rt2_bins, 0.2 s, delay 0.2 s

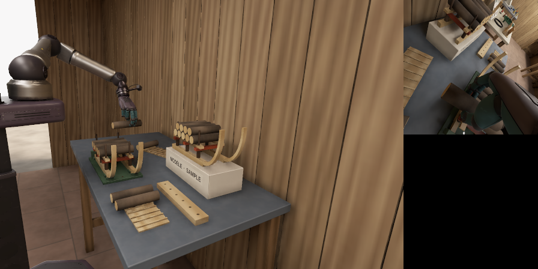R 483 -20 194, 1 9 -100, -19 -98 -9, 30, tips 15 24 124, 24 69 125, 6 69 125, -10 43 56, -22 42 51. Base. Camera -265 -1095 465, 76 60 -24, 63 -77 4

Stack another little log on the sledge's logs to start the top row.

0 102 126 120 127 130 120 214 128 128 128 128 128 128 128 128 128 128 128 128 128 128 128 128 128 128
